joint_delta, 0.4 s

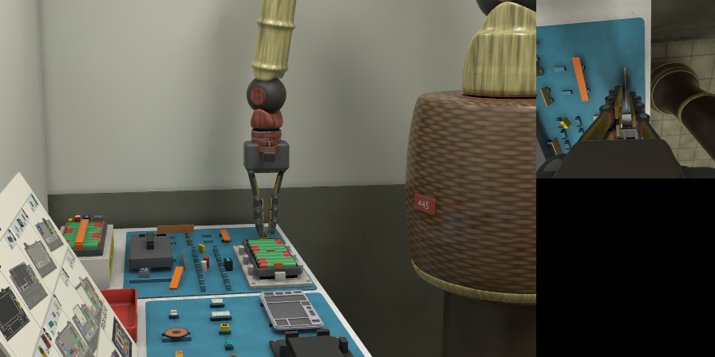R joints 50 44 27 101 0 8 56, 342 -376 861, 0 0 -100, -96 29 0, 12. Torso joints 414. Base. Camera 1009 1130 1270, -40 -90 -18, -91 41 0

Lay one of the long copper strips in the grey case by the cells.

R500506503496500494501500 B500500500
